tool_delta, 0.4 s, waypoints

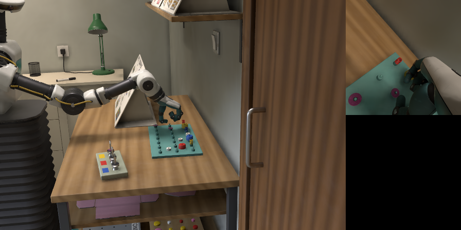R -26 551 1605, 0 100 0, 92 0 39, 15, tips 17 26 106, 18 67 107, 6 44 74, -10 40 66, -21 39 60. Base. Camera 594, -1 30 95, 100 3 0

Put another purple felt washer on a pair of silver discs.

R500500529500500500499t500500500i500501500m500500500r500500500l500500500 B500500500
